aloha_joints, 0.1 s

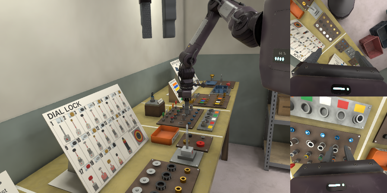R joints 29 121 -91 110 -29 10 112, 134 -582 61, 0 1 -100, 47 88 1, 36. L joints 147 -11 -135 63 -77 73 147, 513 -7 475, 0 0 -100, 0 100 0, 110. Torso joints 797. Base. Camera 673 413 471, -28 -92 -27, -95 31 -6
[2.562, -0.185, -2.355, 1.095, -1.344, 1.280, 2.569, 1.00, 0.513, 2.113, -1.590, 1.915, -0.502, 0.176, 1.960, 0.32, 0.797, 0.000, 0.000, 0.000]

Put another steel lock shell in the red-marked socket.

[2.564, -0.180, -2.351, 1.100, -1.346, 1.276, 2.569, 1.00, 0.509, 2.069, -1.576, 1.831, -0.514, 0.210, 1.952, 0.32, 0.797, 0.000, 0.000, 0.000]
